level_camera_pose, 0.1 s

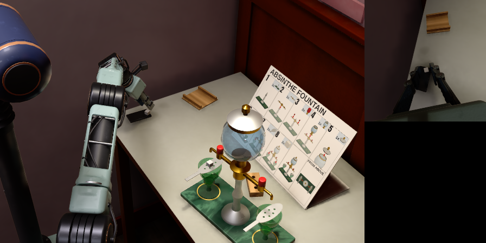R -133 1157 1525, 32 85 43, 80 1 -60, 31. Base. Camera 1222, 0 63 77, 100 0 0
R467789631532585543580501440031 B500500500

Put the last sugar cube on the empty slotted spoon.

R467791631
